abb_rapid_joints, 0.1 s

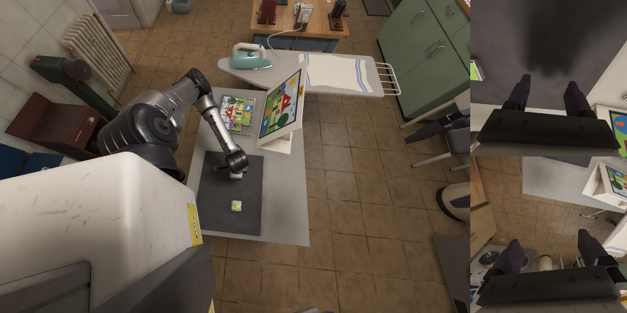R joints 118 8 -94 80 -63 95 -108, 499 43 589, 0 0 -100, 0 100 0, 94. L joints 27 59 -84 128 33 -75 56, 235 254 67, 1 3 -100, 35 94 3, 60. Torso joints 550. Base. Head 75 69. Camera 174 54 813, 9 35 -93, 97 -26 0
T_ROB_R: MoveAbsJ [117.7,8.1,-94.0,80.0,-63.0,94.8,-107.9], vmax, fine, tool0;
T_ROB_R: g_MoveTo 94.0;
T_ROB_L: MoveAbsJ [27.2,59.2,-84.2,128.3,32.5,-75.5,55.7], vmax, fine, tool0;
T_ROB_L: g_MoveTo 59.9;
Set_torso [550.0];
Set_base [0.0,0.0,0.0];
Set_head [75.0,68.7];

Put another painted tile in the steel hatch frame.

T_ROB_L: MoveAbsJ [24.9,49.1,-84.7,129.2,28.5,-83.6,62.1], vmax, fine, tool0;
Set_head [75.0,68.6];
